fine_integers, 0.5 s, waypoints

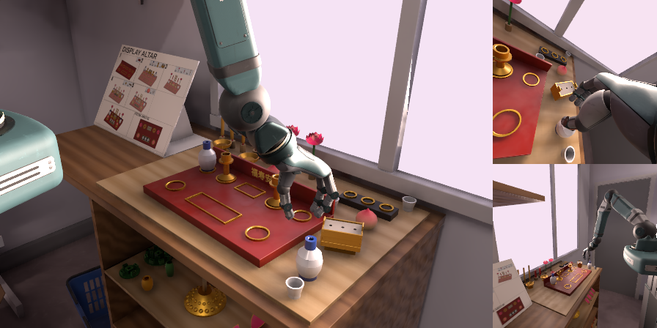R 420 -334 121, 1 0 -100, 70 -71 0, 35, tips 15 22 124, 23 72 125, 6 72 125. Base. Camera -196 -553 509, 80 43 -42, 48 -88 1
42023,-33386,12142,-29040,-11973,-124,3489,1525,2183,12411,2335,7153,12491,647,7191,12493,0,0,0

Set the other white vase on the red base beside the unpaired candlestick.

38665,-36066,11277,-29497,-10820,39,3496,1542,2176,12407,2338,7145,12494,644,7198,12489,-5,0,2
